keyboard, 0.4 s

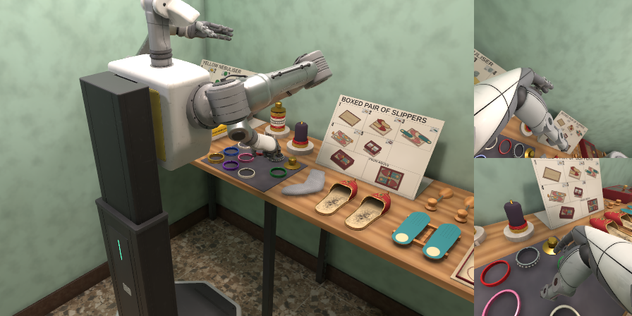R 110 784 1491, 2 84 53, 100 2 -7, 52, tips 11 4 134, 16 98 136, 7 47 80, -11 44 71. L -61 343 1677, 86 16 -48, -47 -13 -87, 104, tips 9 10 133, 25 -112 135, 6 -113 135, -11 -113 131. Base. Camera 857, 0 47 88, 100 1 0

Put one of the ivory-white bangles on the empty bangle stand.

R> a62 f22 s41 q2 x1
